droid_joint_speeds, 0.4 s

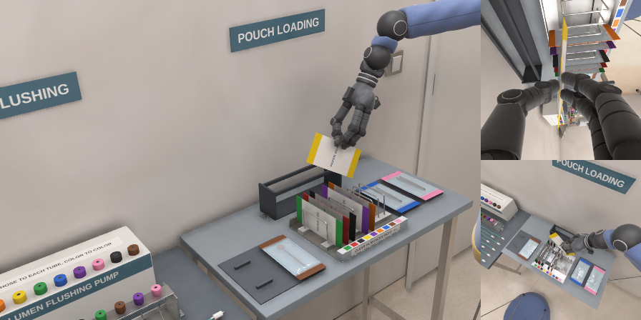R joints 88 72 -96 123 -54 7 -11, 641 -278 251, 16 51 -84, -90 43 9, 0, tips 0 -12 176, 15 9 177, -15 9 177. Torso joints 860. Base. Camera 21 936 859, 57 -69 -44, -79 -61 -6

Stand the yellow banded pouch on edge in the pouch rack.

[0.08, -0.43, 0.06, 0.13, -0.54, -0.28, 1.82, 1.00, 0.000, 0.000, 0.000, 0.000, 0.000, 0.000, 0.000, 0.000, 0.000, 0.000, 0.000, 0.000, 0.000]
